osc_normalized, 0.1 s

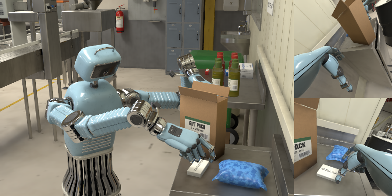R 779 84 74, -21 36 -91, 85 53 2, 49, tips 16 39 127, 16 139 127, 7 69 82, -9 63 72, -21 61 63. L 454 391 89, 0 0 -100, -100 0 0, 108, tips 16 -23 126, 25 -155 127, 6 -155 127, -11 -156 122, -28 -156 103. Camera 1603 -607 618, -81 49 -30, 52 85 -1

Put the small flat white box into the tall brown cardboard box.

[0.000, 0.000, 0.000, 0.000, 0.000, 0.000, 0.10, 0.000, 0.000, 0.000, 0.000, 0.000, 0.000, 0.000, 0.000, 0.000, 0.000, 0.000, 0.000, 0.000, 0.000, 0.000, 0.000, 0.000, 0.000, 0.000, 0.000, 0.000, -1.00, 0.000, 0.000, 0.000, 0.000, 0.000, 0.000, 0.000, 0.000, 0.000, 0.000, 0.000, 0.000, 0.000, 0.000, 0.000]
